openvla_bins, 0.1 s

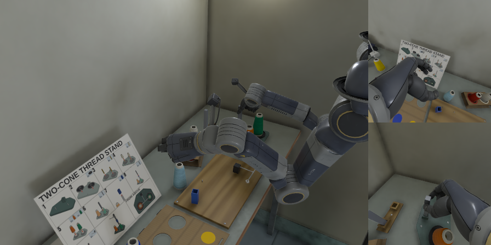R 262 -53 1443, -35 58 73, 60 -46 65, 1, tips 17 36 124, 17 59 125, 7 45 62, -10 43 56, -22 42 51. L -13 70 921, -5 23 97, 100 -5 6, 57, tips 15 -10 124, 24 -83 126, 6 -83 125, -10 -40 66, -22 -39 59. Base. Camera 865, -2 -85 -53

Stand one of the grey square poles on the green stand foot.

128 131 130 128 128 128 1 128 128 128 128 128 128 128 128 128 128 128 128 128 128 128 128 128 128 128 128 128 153 128 128 128 128 128 128 128 128 128 128 128 128 128 128 128 128 128 128
